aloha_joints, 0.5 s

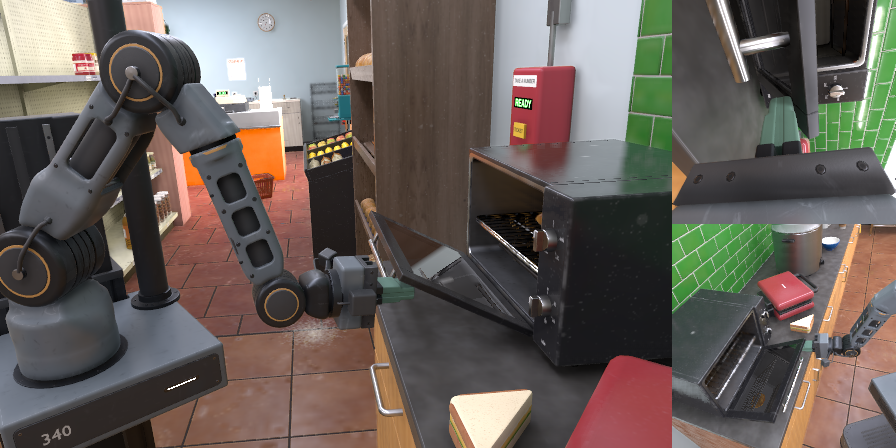R joints -48 32 131 159 68 -84, 355 417 1007, 39 92 -9, 4 9 100, 0. Torso joints 525. Camera 852 -65 1326, -77 56 -29, 60 80 -5
[-0.834, 0.560, 2.281, 2.782, 1.194, -1.465, 0.00, 0.525]

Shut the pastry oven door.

[-0.876, 0.480, 2.006, 2.801, 0.871, -1.366, 0.00, 0.525]
